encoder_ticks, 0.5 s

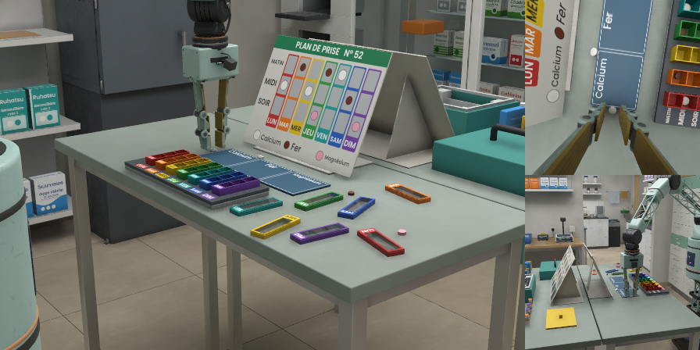R joints -32 62 76 0 42 123, 833 494 37, 0 0 -100, -100 2 0, 32. Torso joints 262. Base. Camera -242 -1112 546, 58 76 -30, 79 -61 -1
1688,2755,2911,2047,2529,3442,32,262,0,0,2048

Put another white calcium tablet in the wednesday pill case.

1688,2758,2913,2047,2519,3442,32,262,0,0,2048
